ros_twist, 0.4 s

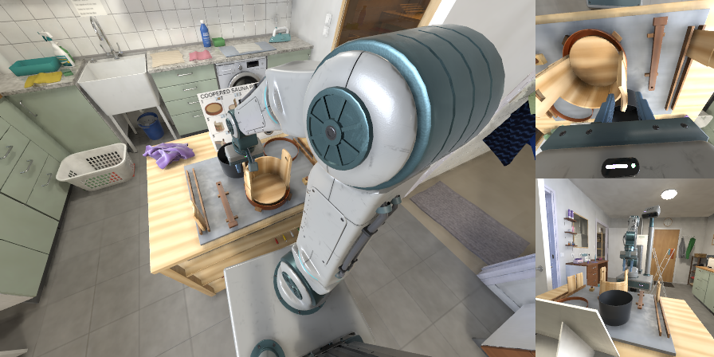R 437 69 1076, 24 3 -97, -12 99 0, 36. Base. Head -18 51. Camera -4 127 1549, 60 -20 -78, -31 -95 0

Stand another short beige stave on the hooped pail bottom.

twist: {linear: {x: 0.036, y: -0.156, z: 0.112}, angular: {x: 0.00, y: -0.01, z: -0.02}}
gripper: {position: 0.036}
cmd_vel: {linear: {x: 0.000, y: 0.000}, angular: {z: 0.000}}
head: {pan: 0.00, tilt: 0.00}
